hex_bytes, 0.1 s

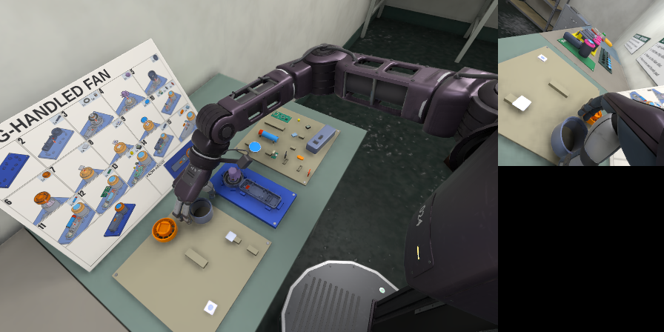R -122 521 286, 0 100 0, -66 0 -75, 63, tips 12 1 105, 20 77 106, 6 77 105, -8 34 56, -17 33 50. Base. Camera 561, -2 79 61, 100 2 0

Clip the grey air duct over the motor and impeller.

7FF7FC82280080080037A800800800800800800800800800800800800800800800800800800
